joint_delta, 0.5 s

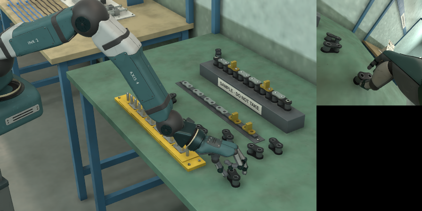R joints 61 60 92 -29 7, 409 -598 36, 23 -27 -93, 36 -87 34, 27, tips 15 18 125, 15 75 126, 6 44 75. Torso joints 743. Base. Camera -566 -1304 950, 60 62 -50, 70 -72 -5

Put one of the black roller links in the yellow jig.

R488530427542499499t500500500i500500500m500500500 B500500500
